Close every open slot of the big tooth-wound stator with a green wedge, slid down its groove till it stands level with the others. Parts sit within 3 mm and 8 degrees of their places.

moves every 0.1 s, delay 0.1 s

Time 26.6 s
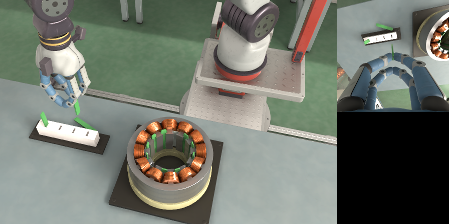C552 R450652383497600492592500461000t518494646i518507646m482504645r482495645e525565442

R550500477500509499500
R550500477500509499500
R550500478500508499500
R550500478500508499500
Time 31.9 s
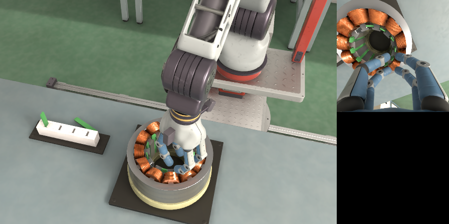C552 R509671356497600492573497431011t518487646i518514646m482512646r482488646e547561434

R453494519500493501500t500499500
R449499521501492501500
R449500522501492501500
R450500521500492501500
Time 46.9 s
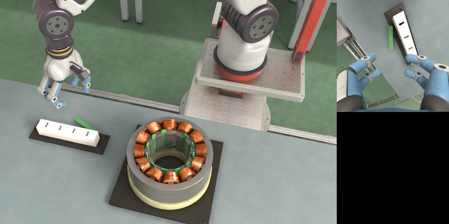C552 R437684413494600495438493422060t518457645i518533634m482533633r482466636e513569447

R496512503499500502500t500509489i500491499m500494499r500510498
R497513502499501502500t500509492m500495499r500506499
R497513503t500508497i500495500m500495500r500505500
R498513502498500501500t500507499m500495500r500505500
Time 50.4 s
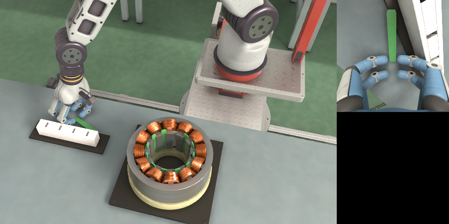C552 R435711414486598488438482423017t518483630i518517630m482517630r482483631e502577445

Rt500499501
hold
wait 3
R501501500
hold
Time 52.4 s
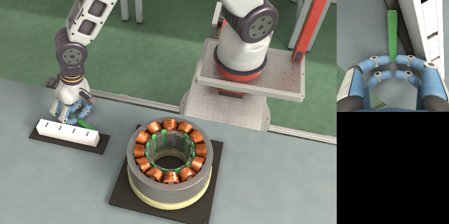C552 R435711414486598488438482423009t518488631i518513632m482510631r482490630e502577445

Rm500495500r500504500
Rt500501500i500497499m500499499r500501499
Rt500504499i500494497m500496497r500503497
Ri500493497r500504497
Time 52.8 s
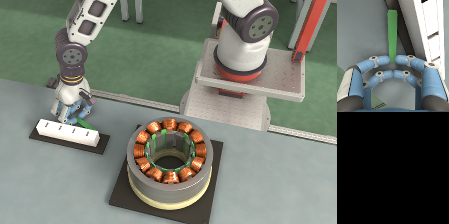C552 R435711414486598488438482423009t518487630i518512631m482507631r482493630e502577445

R500501499
hold
hold
hold
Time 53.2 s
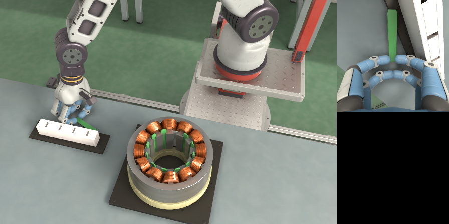C552 R435711414486598488438482423009t518488630i518512631m482506630r482494629e502577445

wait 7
R500499500
R500497501
R501494501
R501492501
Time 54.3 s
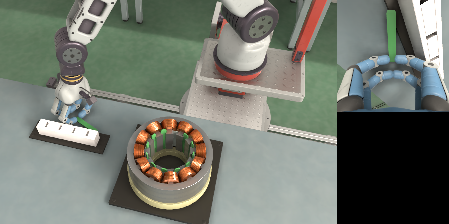C552 R436710414486598488438482423008t518487630i518512631m482506630r482494629e502577445

R501494501501502500500
R501497503502504500500
R503497504503508500500
R505496506505512500500
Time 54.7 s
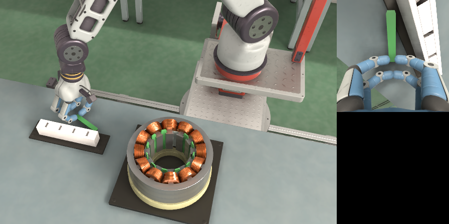C552 R436708415485598490435483426008t518487631i518512631m482506630r482494629e504576445

R506496508507516499500
R508495509508519499500
R510494508509520500500
R511494507509521500500
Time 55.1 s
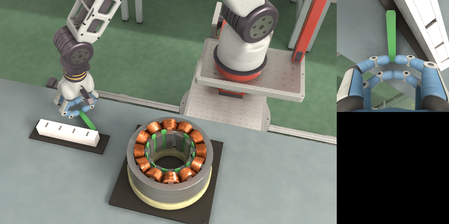C552 R439706419486599504419490442008t518487631i518512631m482506630r482494629e506575444

R511494506509522499500
R511494505509522499500
R511494503509521499500
R512495501509521499500
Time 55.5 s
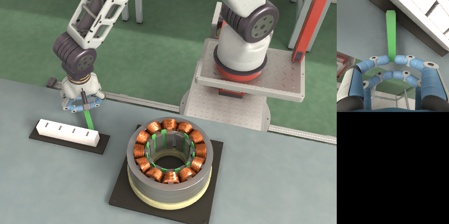C552 R444703422490597521405497469008t518487631i518511631m482506630r482494629e508574440

R513495500509521499500
R513496498509521499500
R512496497509521499500
R511496496509520500500
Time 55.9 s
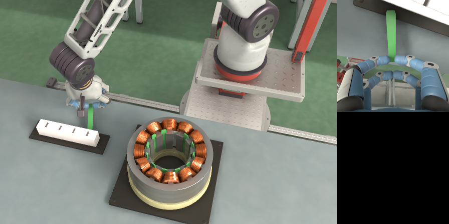C552 R450701422500594535400501499008t518487631i518511631m482506630r482494629e508576436

R510497496508517500500
R508498496506514499500
R504498496504509499500
R502499498502505499500
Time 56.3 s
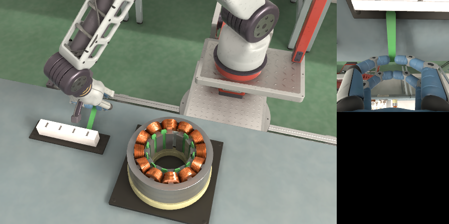C552 R453700420510590543402500522008t518487631i518511631m482506630r482494629e506579432

R501500499501503500500
hold
hold
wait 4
Rt500505497i500495498
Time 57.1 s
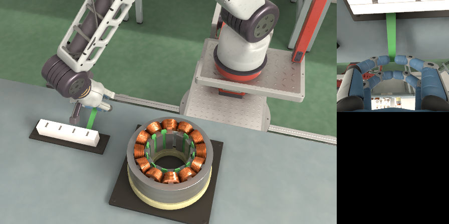C552 R454699420511589544403500526008t518487631i518511631m482506630r482494629e506580431

hold
hold
R499501499
R498502498
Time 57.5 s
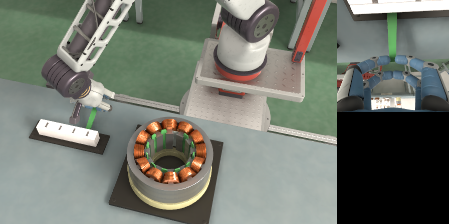C552 R454699420511589544403500526008t518488630i518512632m482506630r482494629e506580431

R499499498499500500500
R500495498
R499491498498500501500
R499490496496500501500
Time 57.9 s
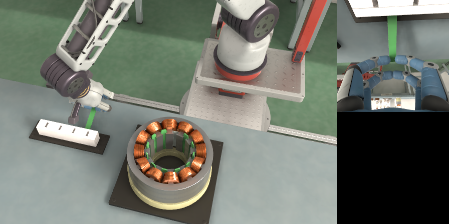C552 R453699419511589543403500526008t518488630i518512632m482506630r482494629e506580431

R499488495495500501500t500503498i500493496
R499488494494500501500
R498488493493500502500
R498489493492500502500
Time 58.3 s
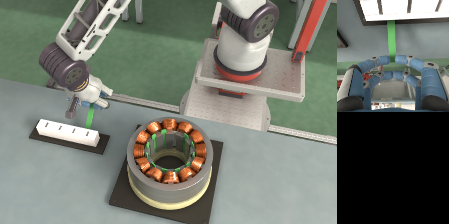C552 R453694416509593536403500526008t518488630i518512632m482506630r482494629e509577434

R498489492491500502500
R498490491490500502500
R498492490489499503500
R497494490489500503500
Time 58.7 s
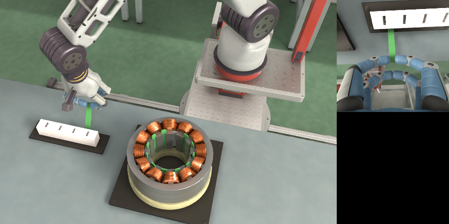C552 R452690412506597523403500526008t518488630i518512632m482506630r482494629e512573437

R497495490489500503500
R497496489488500502500
R497497489488500503500
R497498489488500503500
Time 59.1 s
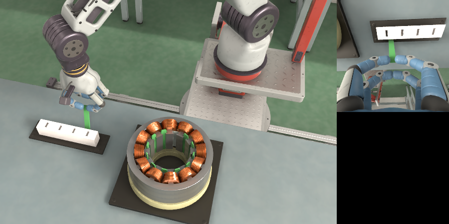C552 R450688407502600507403500525008t518488630i518512632m482506630r482494629e515570441

R497499489488500503500
R497500490489500503500
R498501492491500502500
R499500495493500501500
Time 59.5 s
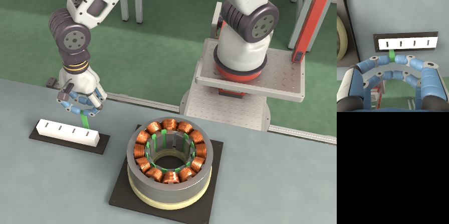C552 R449688403498600491403500526008t518488630i518512631m482506630r482494629e517568444

R500500500496500501500
R501500504
R501501503
hold
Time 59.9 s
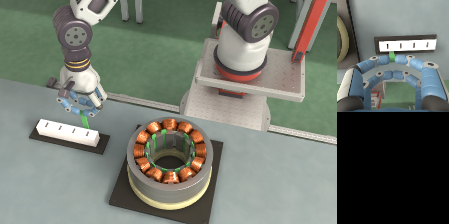C552 R449688403496599486403500526008t518488630i518512631m482506630r482494629e518567446

R501500500
hold
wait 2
R500495500t500505498i500490494m500494497r500506497
R500489501t500506496i500488492m500492495r500508495
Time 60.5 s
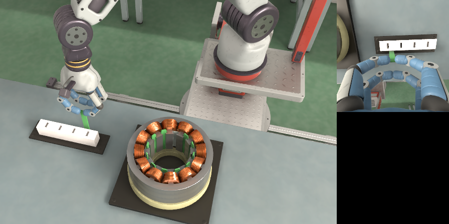C552 R449688403496599487403500526008t518488630i518512631m482506630r482494629e518567446

R500479502
R501470502t500508496i500488493m500491495r500509495
R504461501
R507457500501500500500
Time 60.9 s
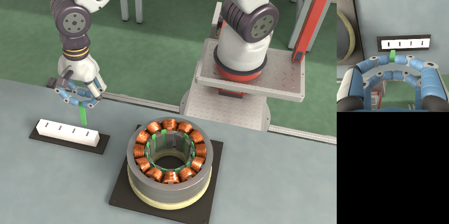C552 R450677403496599486403500526008t519487631i518511631m482506629r482494629e522565448

R513456498
R520460496501500500500
R529467493502500500500
R536475490
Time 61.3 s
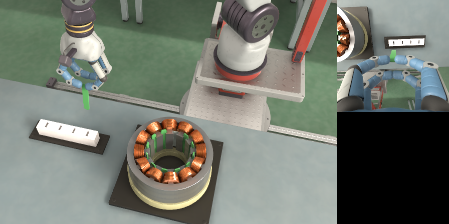C552 R456660402496599488403499526008t519488631i518512631m482506629r482494629e533560452

R541483488502500501500
R543490487
R544496485501500500500
R544499485501500500500
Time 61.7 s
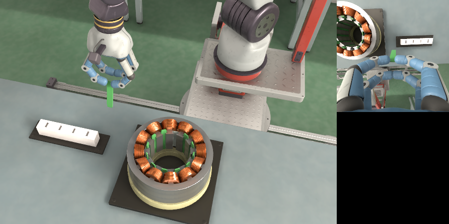C552 R473653397494599490403497526008t519488631i518512631m482506629r482494629e545556456

R544500485
R544500486501500500500
R544500486502500500500
R544501486
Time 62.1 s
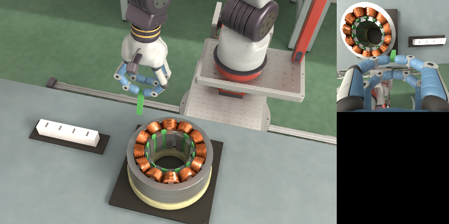C552 R492653390493599492403495526008t519488631i518512631m482506629r482494629e554554460

R539504487501500500500
R532509489
R521512493
R511513497
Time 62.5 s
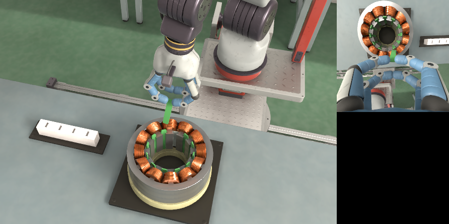C552 R507656385492600494403494525008t519488631i518512631m482506629r482494629e558554462

R504510499
R501507499
hold
hold
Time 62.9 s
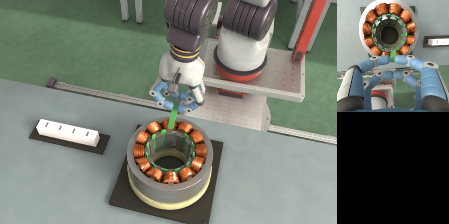C552 R509660385493600494403495526008t519488631i518512631m482506629r482494629e558554461

R500500500t500509494i500488494
hold
hold
R501503501501500498500
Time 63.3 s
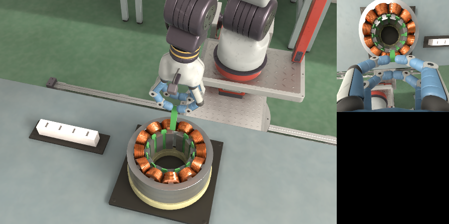C552 R509660385493600494403495525008t519488631i518512632m482506629r482494629e558554460

R502506501501500497500
R501507501501500495500
R501505501501499493500
R500504500501499493500
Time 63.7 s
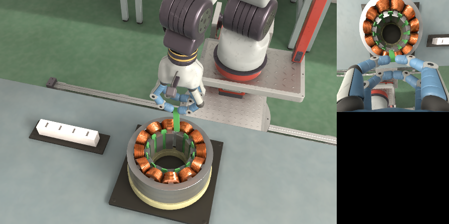C552 R510662385499600495403500525008t519489630i518512632m482506629r482494629e557554459

R500502500501500495500
R500501500
hold
hold
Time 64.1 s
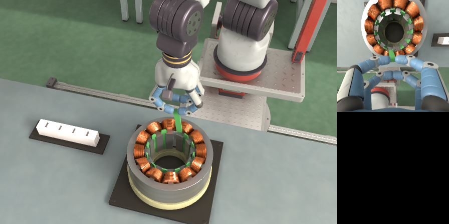C552 R510663385505600496403505525008t519489630i518512632m482506629r482494629e554555456

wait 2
R499500500t500507496i500487492
hold
R497501501
R496502502
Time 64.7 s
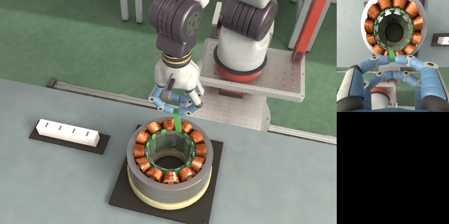C552 R509663385504600496403505525008t519489631i518512632m482506629r482494629e554555456

R495502502
R496501501
R497501501
R498500501
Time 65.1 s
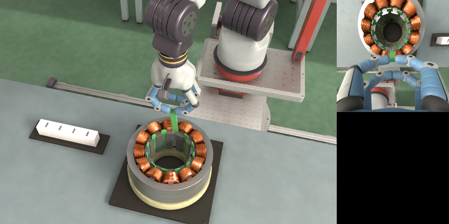C552 R508663386505600496403505525008t519488631i518512632m482506629r482494629e554555456

hold
hold
R500501500
hold
hold
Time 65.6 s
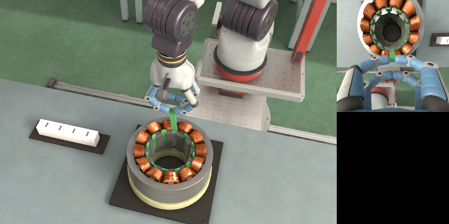C552 R507663386504600496403505525008t519488631i518512632m482506629r482494629e554555456

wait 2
R501501499
R502502499
R501504499
R500505500
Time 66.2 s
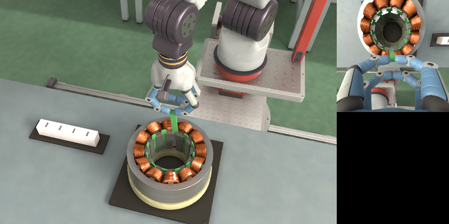C552 R508664386504600496403505525008t519488631i518512632m482506629r482494629e553555455

R500506500
R501505500
hold
R500500500
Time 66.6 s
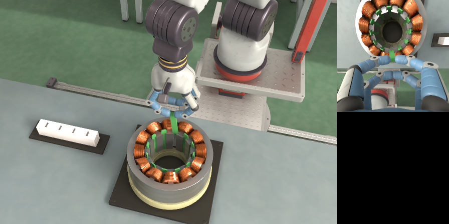C552 R508666386505600496403505525008t519488631i518512632m482506629r482494629e553555454

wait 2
R501501500i500486491
R502502499501500501500
R504503499501500502500
R504505499500499503500
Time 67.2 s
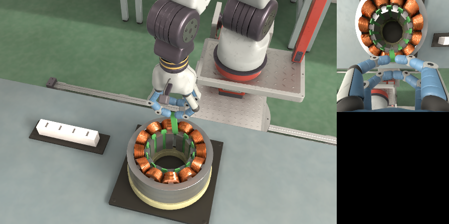C552 R508667386504600497403504525008t519488631i518512632m482506629r482494629e553555454

R504506499500499503500
R503508499501500502500
R502510500
R501512500500500501500
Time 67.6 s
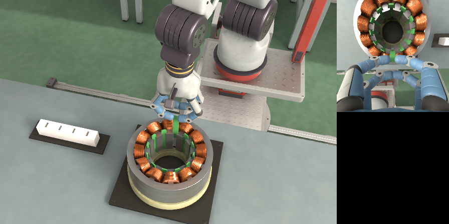C552 R510670385500600498403501525008t519488631i518512632m482506629r482494629e553555454

R500514500
R500515500
R500513500
R500510500
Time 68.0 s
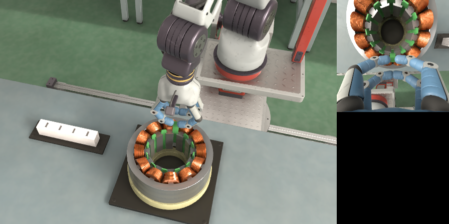C552 R510676385499600497403500524008t519488631i518512632m482506629r482494629e552556451

R500509500
R500508500
R500507500
R500505500
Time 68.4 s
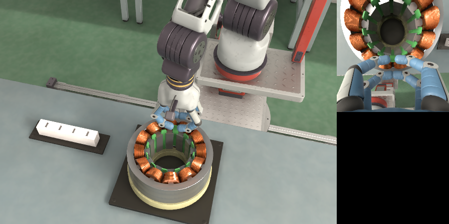C552 R510679385499600497403500524008t519488631i518512632m482506629r482494629e550557449

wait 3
Rt500504498i500493497m500495498r500505498
Rt500500499i500499500m500499500r500501500
Rt500499500i500501500m500501500r500499500
hold
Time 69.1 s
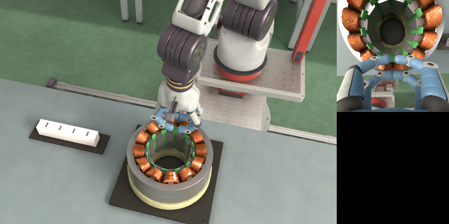C552 R510680385499600497403500524008t519488631i518512632m482506630r482494630e550557448

Rt500498500i500502500m500501499r500499499
Rt500496500i500504500m500506500r500494500
Rt500494499i500506499m500510500r500490500
Rt500494500i500506499m500511501r500490501
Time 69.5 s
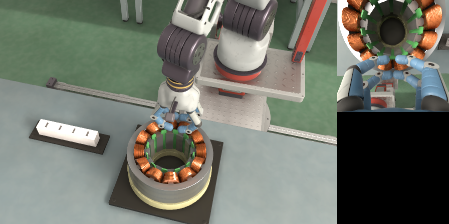C552 R510680385499600497403500524012t519486631i518514632m482508630r482492629e550557448

Rt500497500i500504499r500493501
hold
hold
Rr500499500
